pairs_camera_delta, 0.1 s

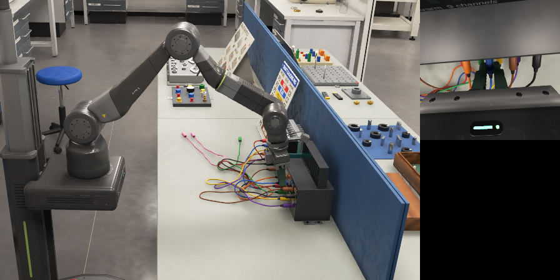R 235 133 1759, 15 89 43, 9 42 -91, 13. Base. Camera 1786, 3 -91 -41

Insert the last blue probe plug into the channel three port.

position x=+9 y=+0 z=+0 rotation rx=-0.1 ry=+0.2 rz=-0.6 grip=-13 | base forward=+0 left=+0 turn_left=+0.0
